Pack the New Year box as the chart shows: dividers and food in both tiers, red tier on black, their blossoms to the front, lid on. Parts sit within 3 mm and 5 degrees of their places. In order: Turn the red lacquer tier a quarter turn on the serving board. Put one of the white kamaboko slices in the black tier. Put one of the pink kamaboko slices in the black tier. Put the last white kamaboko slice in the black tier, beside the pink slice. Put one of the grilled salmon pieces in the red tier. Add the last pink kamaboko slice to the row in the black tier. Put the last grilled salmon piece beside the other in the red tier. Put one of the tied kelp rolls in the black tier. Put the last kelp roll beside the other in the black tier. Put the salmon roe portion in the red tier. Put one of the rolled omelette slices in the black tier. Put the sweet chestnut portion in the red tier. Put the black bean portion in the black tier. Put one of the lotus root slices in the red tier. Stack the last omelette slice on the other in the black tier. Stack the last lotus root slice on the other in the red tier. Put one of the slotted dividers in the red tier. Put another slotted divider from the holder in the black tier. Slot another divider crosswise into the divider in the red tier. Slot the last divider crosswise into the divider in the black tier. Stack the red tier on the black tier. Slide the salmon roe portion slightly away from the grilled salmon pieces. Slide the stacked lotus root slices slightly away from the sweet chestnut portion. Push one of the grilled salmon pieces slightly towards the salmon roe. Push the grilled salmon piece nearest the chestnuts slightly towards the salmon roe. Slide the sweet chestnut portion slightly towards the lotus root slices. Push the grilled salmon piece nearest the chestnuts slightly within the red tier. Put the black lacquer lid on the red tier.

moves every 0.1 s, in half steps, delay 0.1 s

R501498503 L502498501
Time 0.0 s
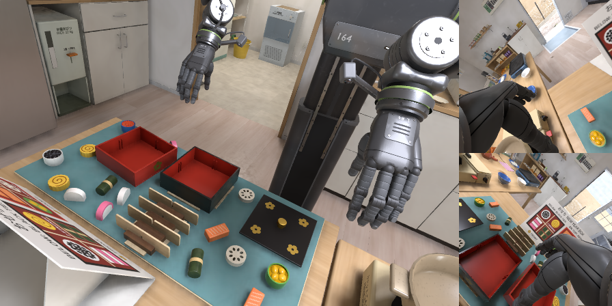C536 R494577414500600500467500406081t513490603i518589604m503590605r489590602l476588586e484469471 L557561319500600500533500595080t513510603i518411604m503410605r489410602l476412586e639498344

B500498499
B499491497
R501500503 B498482495
B496473493
B495465490
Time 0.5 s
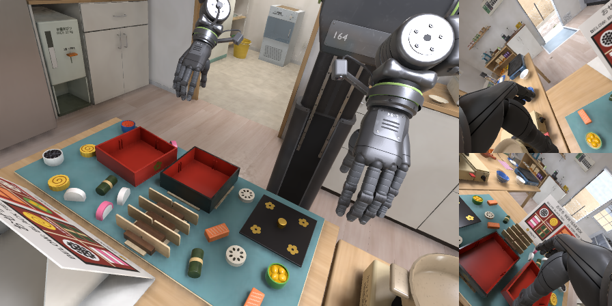C536 R489576418500600500466500406081t513490603i518589604m503590605r489590602l476588586e478469475 L551561322500600500534500594080t513510603i518411604m503410605r489410602l476412586e632498347

B494457487
B494450486
L496500503 B493445485
B492442484
B491439483
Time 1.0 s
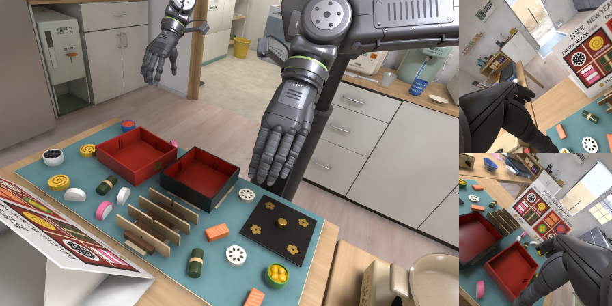C536 R462577436500600500461500408081t513490603i518589604m503590605r489590602l476588586e456469494 L519562337500600500539500592080t513510603i518411604m503410605r489410602l476412586e603498357

B491438482
B491438482
B492439482
B492442484
B493446485
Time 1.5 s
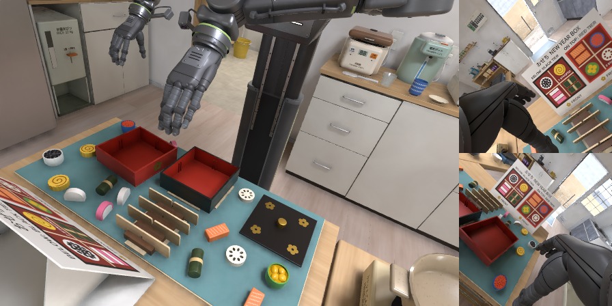C536 R433577460501600500455500410081t513490603i518589604m503590605r489590602l476588586e431469518 L484561358500600500544500590080t513510603i518411604m503410605r489410602l476412586e569498373

B493452486
B494458488
B495466490
B497475493
B498484495
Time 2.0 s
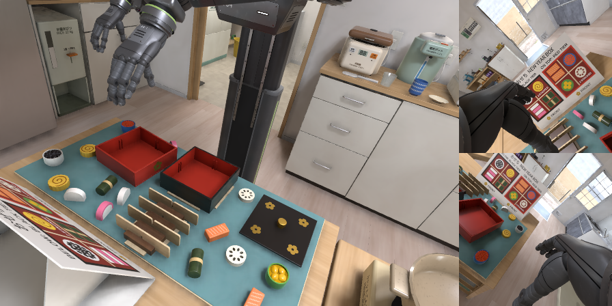C536 R416577477500600500452500412081t513490603i518589604m503590605r489590602l476588586e415469534 L462561372500600500548500588080t513510603i518411604m503410605r489410602l476412586e548498384

B499492498
hold
hold
hold
hold
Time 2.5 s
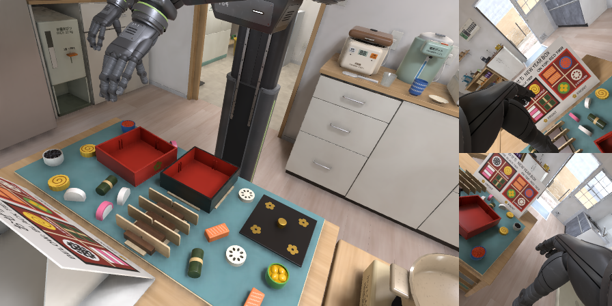C536 R415577478500600500452500412081t513490603i518589604m503590605r489590602l476588586e414469536 L461561374500600500548500588080t513510603i518411604m503410605r489410602l476412586e546498385

hold
L501498503
hold
Re504500497 Le500504500
R503498499
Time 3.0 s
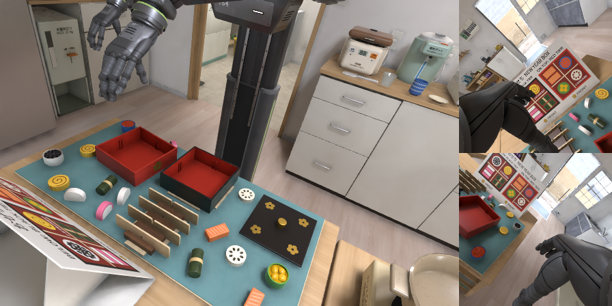C536 R414577478500600500452500412081t513490603i518589604m503590605r489590602l476588586e414469536 L460561374500600500548500588080t513510603i518411604m503410605r489410602l476412586e546498385

hold
hold
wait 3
R504500502 L504500500
R504508502e500510500 L504508500e497512501
R504522502e500524500 L502522501e497526501
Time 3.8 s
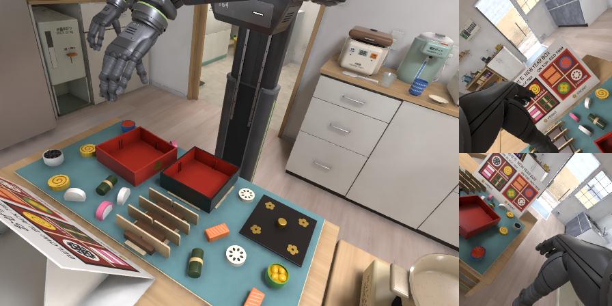C536 R414577478500600500452500412081t513490603i518589604m503590605r489590602l476588586e414469536 L460561374500600500548500588080t513510603i518411604m503410605r489410602l476412586e546499385

R502540501e500542500 L502540501e497542501
R502554501e497558501 L502556501e497556501
R502564501e493568501 L504566502e497562501
R502562501e494566499 L504562502e497562501
R504558502e496560498 L504556502e497558501
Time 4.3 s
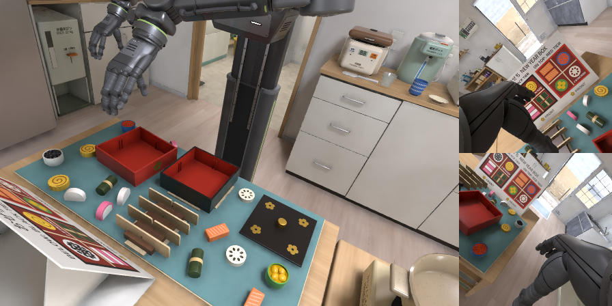C536 R414587478500600500452500412081t513490603i518589604m503590605r489590602l476588586e414481537 L460571374500600500548500588080t513510603i518411604m503410605r489410602l476412586e545509385

R504556502e498558499 L502556501e497558501
R504554502e501556498 L502554501e497558501
R502554501e501556498 L502556501e497560501
R502556501e499558497 L504556502e500560500
R502556501e498558499 L504556500e500558500
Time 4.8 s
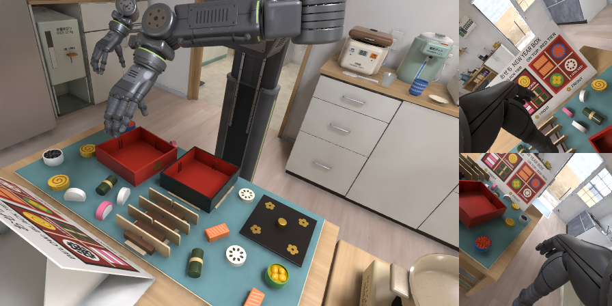C536 R414599478500600500452500412081t513490603i518589604m503590605r489590602l476588586e414492536 L460583374500600500548500588080t513510603i518411604m503410605r489410602l476412586e545521385

R502554501e498556499 L504554500e500556500
R502548501e503548499 L502548501e500552500
R502536501e508536497 L502536501e500544500
hold
hold
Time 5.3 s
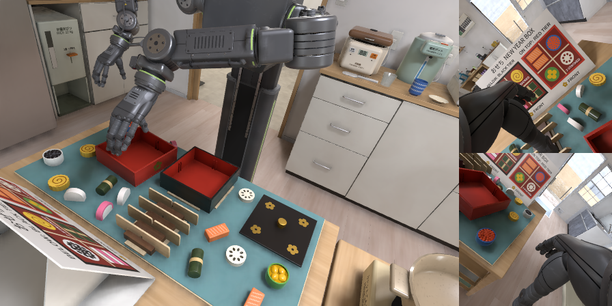C536 R414609478500600500452500412081t513490603i518589604m503590605r489590602l476588586e415501536 L460593374500600500548500588080t513510603i518411604m503410605r489410602l476412586e546531385

R504500502
hold
hold
hold
hold
R502500501
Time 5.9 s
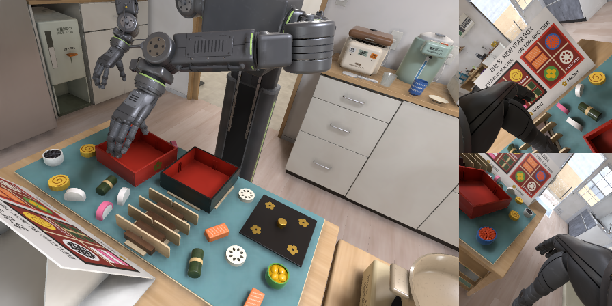C536 R414609478500600500452500412081t513490603i518589604m503590605r489590602l476588586e415501536 L460593374500600500548500588080t513510603i518411604m503410605r489410602l476412586e546531385

hold
R500500500e503502499 Le500506500
Re503500499
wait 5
R502500501
hold
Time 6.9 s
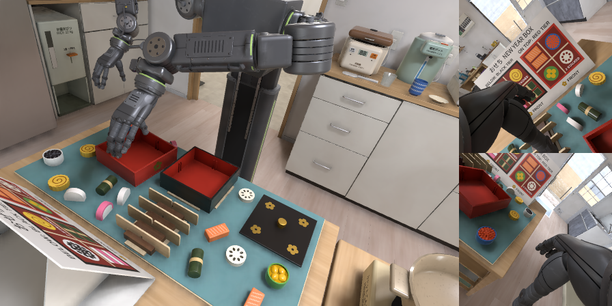C536 R414609478500600500452500412081t513490603i518589604m503590605r489590602l476588586e415501536 L460593374500600500548500588080t513510603i518411604m503410605r489410602l476412586e546532385

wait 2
L504500502
L504502506505496503500
L503504517516492508500
R502498501 L502506530531484514500e508504497
L502506544545476518500e515500497
L502504557560468524500e521500495
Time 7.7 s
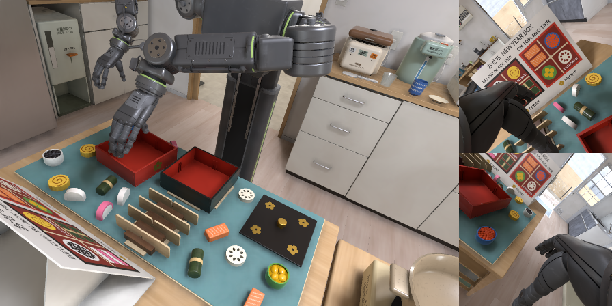C536 R414609478500600500452500412081t513490603i518589604m503590605r489590602l476588586e415502536 L460595377496599510544493590080t513510603i518411604m503410605r489410602l476412586e547532385

L500496572576458527500e526502493
L496484583590446530500e533502492
L490468589604434533500e533504492
L484448593619422531500e540506491
L481426591633412529500e545504491
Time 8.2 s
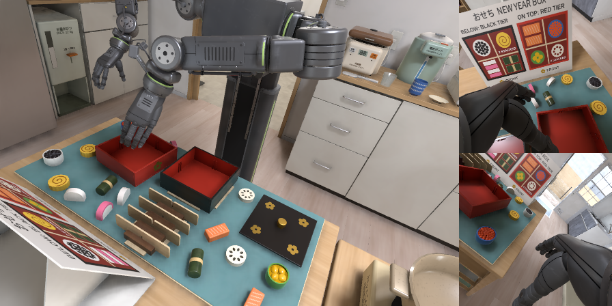C536 R414609478500600500452500412081t513490603i518589604m503590605r489590602l476588586e416502536 L458592394465576555518448583080t513510603i518411604m503410605r489410602l476412586e553532383

L475404584647400523500e547502492
L471386570663390515500e546498494
L467378553680378504500e538492497
L469384529692372492500e532486498
L478406509700370478500e527482500
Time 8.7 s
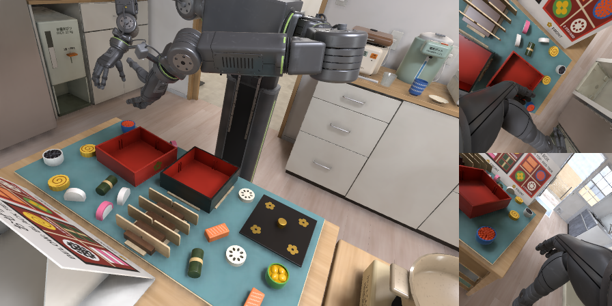C536 R414609478500600500452500412081t513490603i518589604m503590605r489590602l476588586e416502536 L450569409412501548495400493080t513510603i518411604m503410605r489410602l476412586e561530382

L489436490701372470500
L505474478701374463500
L521508468697374461500
L538536465693374461500e513474505
L558560465680372464500e513476505
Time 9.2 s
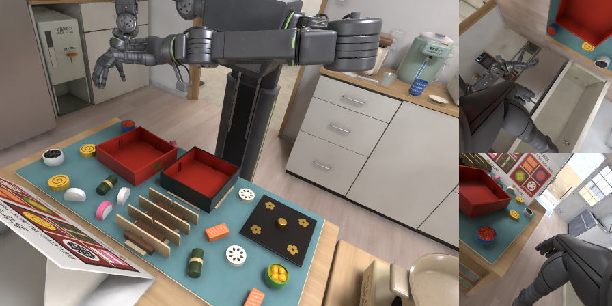C536 R414609478500600500452500412081t513490603i518589604m503590605r489590602l476588586e415502536 L448561403411521460538486408080t513510603i518411604m503410605r489410602l476412586e565525383

L577574467667370466500e512472506
L592582473650368471500e512470506
L606584477631368472500e510470507
L616580483611370476500e509470509
L621574487590376476500e507472508
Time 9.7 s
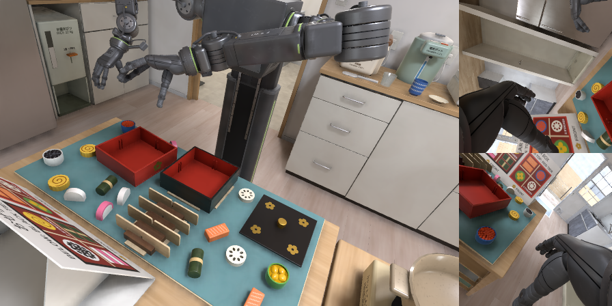C536 R414609478500600500452500412081t513490603i518589604m503590605r489590602l476588586e415502536 L466578397465587466593536497080t513510603i518411604m503410605r489410602l476412586e568520384

L621564492572384478500e504474509
L616552496553394480500e504478506
L606540500539408481500e501480507
L591528501526424484500e499484506
L572518503516442486500e497486505
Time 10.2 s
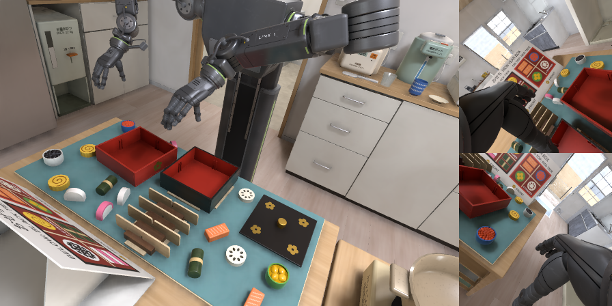C536 R414609478500600500452500412081t513490603i518589604m503590605r489590602l476588586e416502536 L490591397494600495567508574080t513510603i518411604m503410605r490410602l476412586e570516385

L551512501510460489500e496490503
L530506502
L513502500502490496500
hold
hold
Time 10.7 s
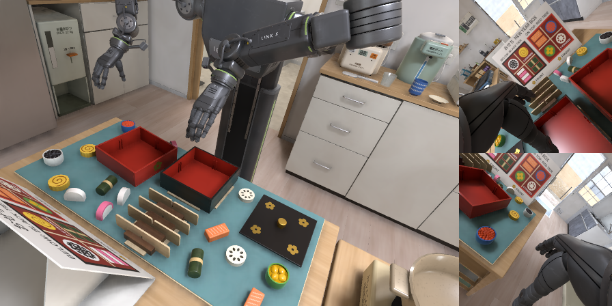C536 R414609478500600500452500412081t513490603i518589604m503590605r489590602l476588586e415502536 L499593397500600500548500588080t513510603i518411604m503410605r489410602l476412586e570515385

hold
hold
hold
L504498502
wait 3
R500500487502508496500t500502501i500498501m500497500r500497500l500498501
R500500469505522494500t500508501i500492501m500492500r500492500l500494503
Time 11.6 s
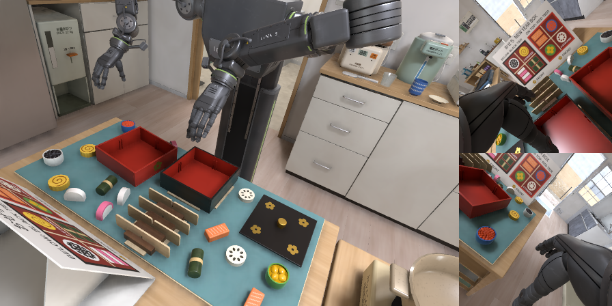C536 R414609478500600500452500413081t513490603i518589604m503590605r489590602l476588586e415502536 L499593397500600500548500588080t513510603i518411604m503410605r489410602l476412586e570515385

R505498437512544490500t500511501i500488501m500488500r500488500l500492504e472498405
R513498412517564488500t500512500i500488500m500488500r500488500e470496361
R526498392520580483500t500512500i500489500m500488500r500488500l501494503e476496331
R537500382518590478500t500512500i500489500m500488500r500488500l501491502e480516337
R549504377515594474500t500514500i500488500m500488500r500488500l500487502e479538359
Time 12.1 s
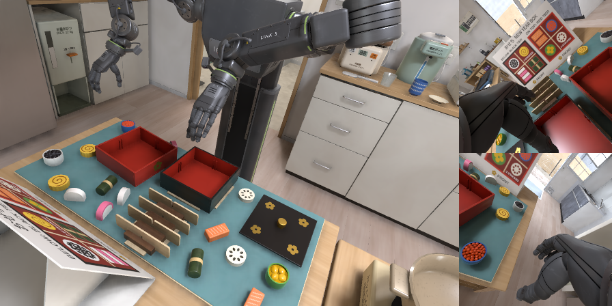C536 R415609463510599508423513437055t513505604i518572605m503573605r489573602l477578590e410501510 L499593397500600500548500588080t513510603i518411604m503410605r489410602l476412586e570515385

R556508381511594470500t500513500i500489500m500488500r500488500l500486501e481560383
R563520384507594468500t500504500i500499500m500499500r500495500l500492500e492562384
R569530387504594466500t501513497i500494499m500497499r500495500l500494500
R573540391498592468500t500501500i500497500m500497500r500498500l500499500
R576542399496586469500t500504499i500495499m500497499l500498500
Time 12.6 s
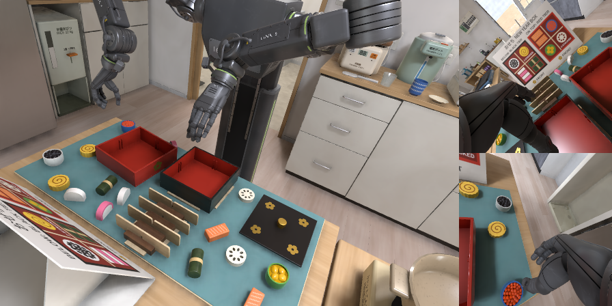C536 R426613439534594501406534499028t513521604i518561605m503563605r489560602l477562592e409512484 L499593397500600500548500588080t513510603i518411604m503410605r489410602l476412586e570515386

R565534421492570476500t501513497i500491498m500494499
R550524447493550483500t500499500i500499500m500499500
R528512472494530490500t500507499i500496500m500498500
Rt499491502i500504501m500501501
hold
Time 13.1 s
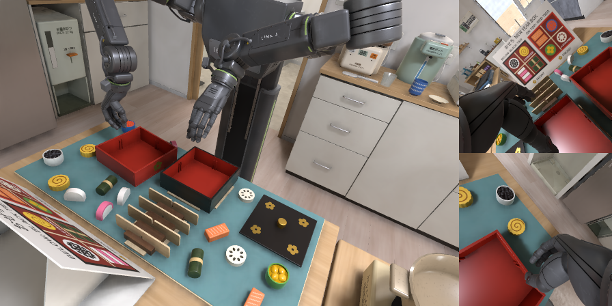C536 R438619425543588482419547534017t513527603i518555605m503558605r490559602l477561592e412519473 L499593397500600500548500588080t513510603i518411604m503410605r489410602l476412586e570515386

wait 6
R501498503
hold
hold
R500506504
R500508504
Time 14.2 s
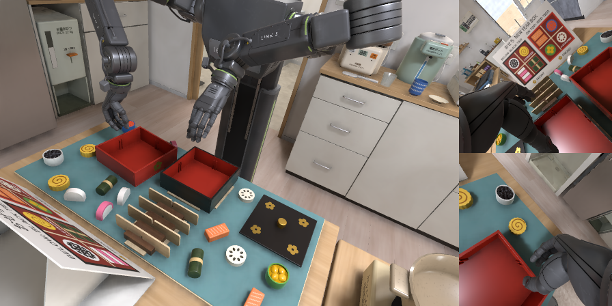C536 R438619425544588481419547535026t512520604i518558605m503559605r490559602l477561592e412519474 L499593397500600500548500588080t513510603i518411604m503410605r489410602l476412586e570515386

hold
hold
hold
R502500501
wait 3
Rt500503500i500498500m500497500r500497500l500497500
Rt500505500i500496500m500495500r500495500l500495500
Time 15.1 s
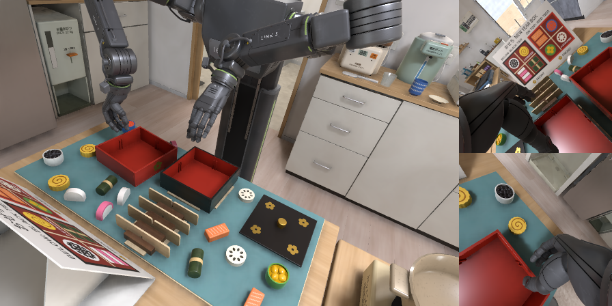C536 R438621425544588481419547535026t512520604i518558605m503559605r490559602l477561592e412519473 L499593397500600500548500588080t513510603i518411604m503410605r489410602l476412586e570515386

Rm500495500r500495500
Rt500504500i500496500m500495500r500495500l500495500
Rt500503500i500496500m500495500r500495500l500495500
Rt500503500i500496500m500495500r500495500l500494500
Rt500504500i500496500m500495500r500494500l500494500
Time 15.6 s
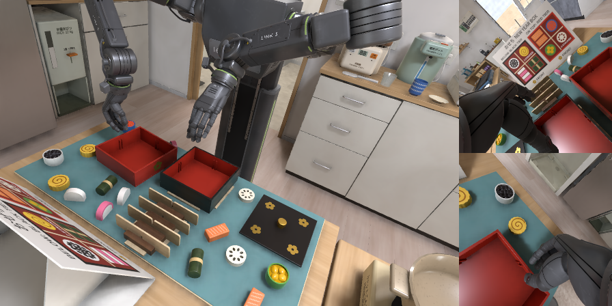C536 R438620425544588481419547535013t513526604i518552605m503551605r490552602l477553592e412519473 L499593397500600500548500588080t513510603i518411604m503410605r489410602l476412586e570515386

Rt500504500i500496500m500495500r500494500l500494500
Rt500504500i500496500m500495500r500494500l500494500
Rt500504500i500495500m500495500r500495500l500495500
Rt500504500i500495500m500496500
Rt500504500i500495500
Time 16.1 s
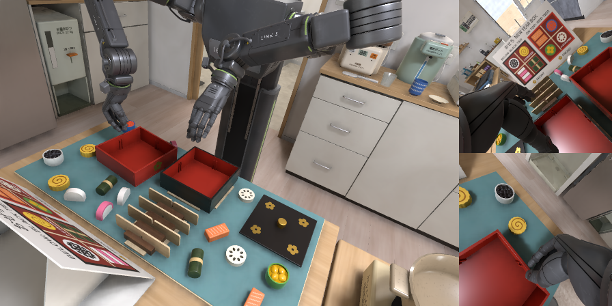C536 R438620425544588481419547535001t513531604i518546605m503544606r489543603l476545592e412519473 L499593397500600500548500588080t513510603i518411604m503410605r489410602l476412586e570515386

Rt500504500
Rt500502499i500498499m500499499
Rt501509497i499495498m500497499
R501496503t502516493i499491496m500496497
R501494503t501508497i500495498m500498499
R501484503t501502499i500497499m501500500
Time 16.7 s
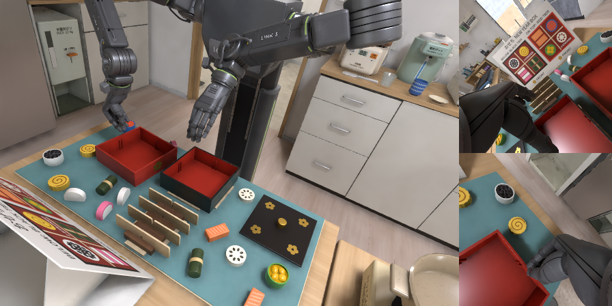C536 R438620425544588481419547535000t512537603i518543605m503540604r489542602l476544592e412519474 L499593397500600500548500588080t513510603i518411604m503410605r489410602l476412586e570515386

R502472501
R502444501m500499500
R502420501
R502410501500498500500
R502414496500492500500
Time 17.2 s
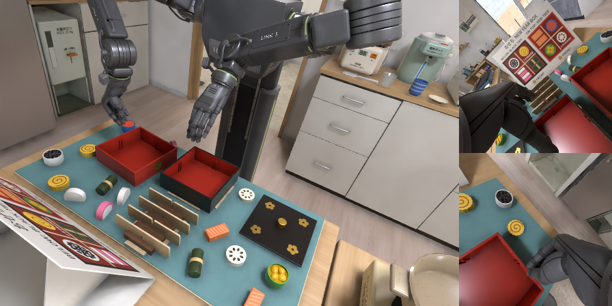C536 R437611425543588481419547535000t513535604i518543605m503541605r489542602l476544592e412513478 L499593397500600500548500588080t513510603i518411604m503410605r489410602l476412586e570515386

R503438486500476500500
R503462472502458501500
R502484456502438501500
R503494445500422500500
R503498441500414500500
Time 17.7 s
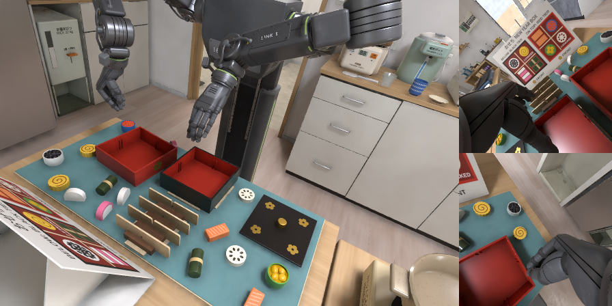C536 R438601421547588493413547514000t513535604i518543605m503541605r489542602l476544592e413510478 L499593397500600500548500588080t513510603i518411604m503410605r489410602l476412586e570515386

R505498442500410500500e504530466
R506498440500410500500e500538469
R504498444498414499500e495546475
R502500461498438499500
hold
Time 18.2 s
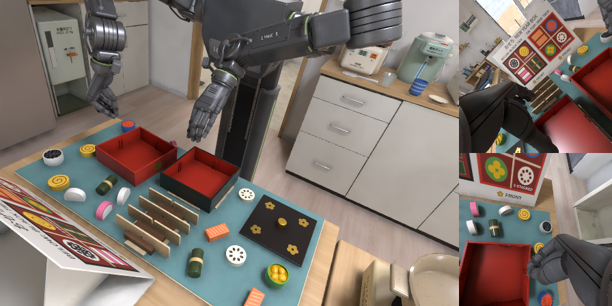C536 R438601410542588522421548461000t513535604i518543605m503541605r489542602l476544592e413516472 L499593397500600500548500588080t513510603i518411604m503410605r489410602l476412586e570515385

hold
R502498501
hold
hold
hold
